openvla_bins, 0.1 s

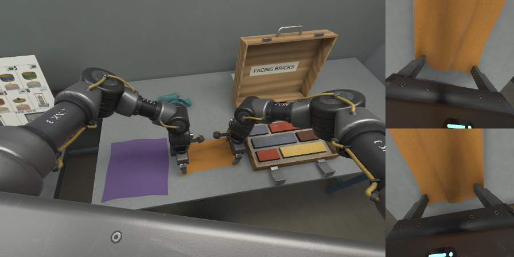R 179 103 841, -1 54 84, -16 -83 53, 109. L -46 139 818, 1 53 85, 15 84 -53, 110. Base. Head 7 57. Camera 777, 0 -54 -84

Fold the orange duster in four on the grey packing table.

128 126 125 128 128 128 254 128 127 125 128 127 128 255 128 128 128 128 128
